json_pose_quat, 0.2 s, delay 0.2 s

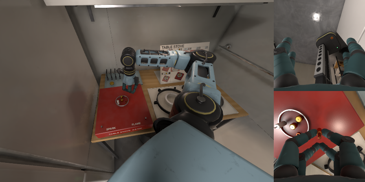R 385 -339 973, 1 -1 -100, 10 -99 1, 6, tips 18 -11 130, 19 11 131, -19 6 131, -19 -4 131. L 156 459 1133, -5 7 -100, 83 -55 -8, 112, tips 19 66 131, 19 -66 131, -19 -66 131, -19 66 131. Base. Head -50 47. Camera 102 -61 1396, 44 -52 -74, -76 -64 0
{"right": {"position": [0.385, -0.339, 0.973], "rotation": [0.006, 0.999, 0.051, 0.006], "gripper": 0.006, "thumb": [0.018, -0.011, 0.130], "index": [0.019, 0.011, 0.131], "middle": [-0.019, 0.006, 0.131], "ring": [-0.019, -0.004, 0.131]}, "left": {"position": [0.156, 0.459, 1.133], "rotation": [0.041, -0.880, -0.473, 0.004], "gripper": 0.112, "thumb": [0.019, 0.066, 0.131], "index": [0.019, -0.066, 0.131], "middle": [-0.019, -0.066, 0.131], "ring": [-0.019, 0.066, 0.131]}, "base": [0.000, 0.000, 0.000], "head": [-0.870, 0.827]}

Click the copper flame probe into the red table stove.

{"right": {"position": [0.354, -0.280, 0.968], "rotation": [0.000, 0.995, 0.096, 0.001], "gripper": 0.000, "thumb": [0.018, 0.002, 0.124], "index": [0.019, -0.010, 0.119], "middle": [-0.019, -0.016, 0.118], "ring": [-0.019, 0.018, 0.117]}, "left": {"rotation": [0.041, -0.880, -0.473, 0.003]}}
